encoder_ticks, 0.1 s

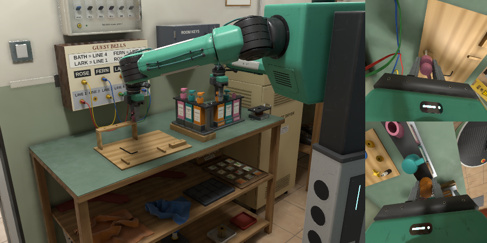R joints 60 0 -63 66 -128 100 142, 645 69 161, 0 0 -100, -100 -7 0, 31. L joints 64 56 -77 70 -102 78 -57, 648 515 115, 0 2 -100, -95 -33 -1, 31. Torso joints 751. Base. Camera -809 821 594, 88 -33 -32, -36 -93 -2
2736,2044,1335,2803,589,3180,3665,31,2779,2686,1177,2842,886,2932,1395,31,751,0,0,2048

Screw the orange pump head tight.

2731,2040,1339,2801,577,3186,3685,58,2779,2686,1176,2842,885,2932,1396,0,751,0,0,2048
